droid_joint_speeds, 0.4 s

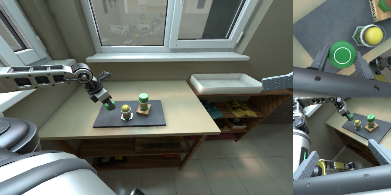R joints 68 36 -17 130 -66 87 17, 277 -58 398, -1 86 -52, 98 -10 -19, 110. L joints 67 101 -75 124 -94 64 11, 345 405 111, 29 -7 -96, -24 -97 0, 52. Torso joints 384. Camera 114 43 469, 67 39 -63, 51 -86 0

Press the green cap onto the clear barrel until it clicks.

[0.00, 0.00, 0.00, 0.00, 0.00, 0.00, 0.00, 0.00, 0.10, -0.29, 0.29, 0.18, -0.21, 0.51, 1.19, 0.64, 0.000]
